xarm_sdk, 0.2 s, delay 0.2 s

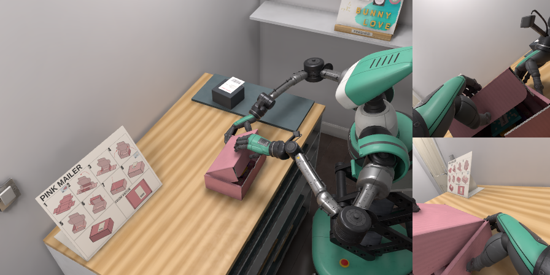R 595 11 907, -3 76 -64, 100 4 0, 92, tips 16 -7 124, 21 101 125, 4 100 125, -12 101 122, -28 99 105. L 551 142 1004, 56 -16 -81, -75 31 -58, 46, tips 15 -16 124, 21 -78 125, 4 -77 126, -13 -78 122, -27 -79 109. Base. Camera 392 1278 2173, 19 -70 -69, -98 -19 -8
right.set_servo_cartesian([594.6, 11.0, 907.1, 179.8, -49.8, 92.6])
right.set_gripper_position(817)
right.move_thumb(15.6, -6.5, 124.5)
right.move_index(21.1, 101.1, 125.4)
right.move_middle(3.6, 100.5, 125.0)
right.move_ring(-12.2, 101.4, 121.7)
right.move_little(-27.6, 99.0, 105.1)
left.set_servo_cartesian([550.5, 142.3, 1004.3, -144.3, 2.8, -110.3])
left.set_gripper_position(410)
left.move_thumb(14.8, -16.3, 124.4)
left.move_index(21.1, -77.9, 125.2)
left.move_middle(3.7, -77.4, 125.6)
left.move_ring(-12.6, -77.6, 121.7)
left.move_little(-27.1, -79.4, 109.4)
base.move(0.0, 0.0, 0.0)

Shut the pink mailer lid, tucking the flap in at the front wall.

right.set_servo_cartesian([595.1, 11.3, 906.7, 179.9, -49.8, 92.3])
right.set_gripper_position(822)
right.move_thumb(17.3, -6.6, 125.0)
right.move_middle(3.7, 100.6, 125.0)
right.move_ring(-12.2, 101.6, 121.7)
right.move_little(-28.1, 100.2, 104.1)
left.set_servo_cartesian([540.0, 146.9, 975.1, -143.2, 3.0, -110.2])
left.set_gripper_position(441)
left.move_thumb(15.6, -15.1, 124.1)
left.move_index(21.5, -80.2, 124.8)
left.move_middle(4.6, -80.7, 124.6)
left.move_ring(-12.6, -80.6, 121.7)
left.move_little(-27.1, -82.4, 109.4)
